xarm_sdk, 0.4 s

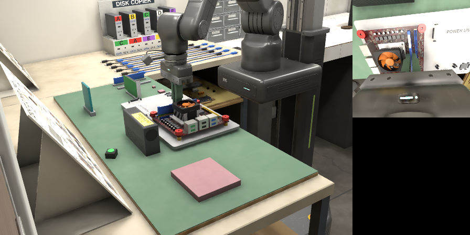R 478 107 79, 1 0 -100, -1 -100 0, 4. Base. Camera 966 997 483, -43 -80 -41, -87 50 -6
arm.set_servo_cartesian([478.1, 107.0, 79.4, -179.9, -0.9, -0.4])
arm.set_gripper_position(32)
base.move(0.0, 0.0, 0.0)

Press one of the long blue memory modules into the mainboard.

arm.set_servo_cartesian([481.0, 107.7, 77.9, -179.9, -0.8, -0.4])
arm.set_gripper_position(0)
base.move(0.0, 0.1, 0.0)
